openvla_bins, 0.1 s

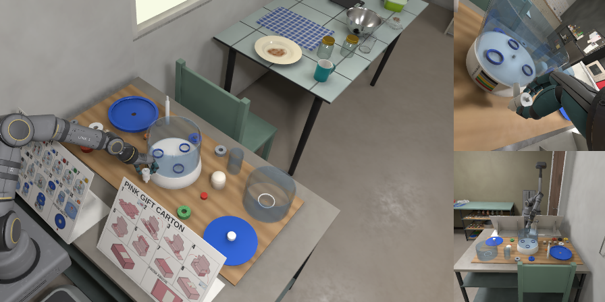R -299 75 1488, -12 65 75, 96 -13 26, 27, tips 12 19 105, 20 58 105, 6 58 106. Base. Camera 1317, 11 -65 -75

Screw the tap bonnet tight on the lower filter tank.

128 128 128 128 128 128 28 129 139 126 127 127 127 127 123 126 128 128 128
